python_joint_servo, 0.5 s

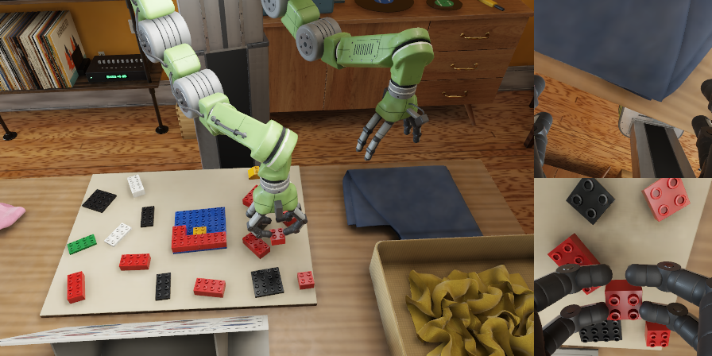R joints -22 23 26 57 132 132 69, 566 -3 69, 1 0 -100, 9 100 1, 9, tips 18 -15 128, 18 10 127, -18 21 130, -18 -20 130. L joints 21 -30 85 59 117 152 -162, 427 328 143, 0 -1 -100, 20 -98 1, 126, tips 18 74 147, 18 -74 147, -18 -74 147, -18 74 147. Torso joints 729. Base. Camera 1138 -145 824, -69 15 -71, 24 97 -2
right.servo_j([-0.380, 0.395, 0.454, 0.990, 2.298, 2.306, 1.198])
right.gripper.move(0.009)
right.move_thumb(0.018, -0.015, 0.128)
right.move_index(0.018, 0.010, 0.127)
right.move_middle(-0.018, 0.021, 0.130)
right.move_ring(-0.018, -0.020, 0.130)
left.servo_j([0.362, -0.520, 1.487, 1.024, 2.042, 2.648, -2.829])
left.gripper.move(0.126)
left.move_thumb(0.018, 0.074, 0.147)
left.move_index(0.018, -0.074, 0.147)
left.move_middle(-0.018, -0.074, 0.147)
left.move_ring(-0.018, 0.074, 0.147)
torso.move(0.729)
base.move(0.000, 0.000, 0.000)

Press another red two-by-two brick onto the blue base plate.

right.servo_j([-0.223, -0.037, 0.750, 1.245, 2.110, 2.562, 0.883])
right.gripper.move(0.018)
right.move_thumb(0.018, -0.017, 0.131)
right.move_index(0.018, 0.017, 0.130)
right.move_middle(-0.018, 0.016, 0.131)
right.move_ring(-0.018, -0.016, 0.131)
left.servo_j([0.361, -0.517, 1.484, 1.024, 2.043, 2.646, -2.828])
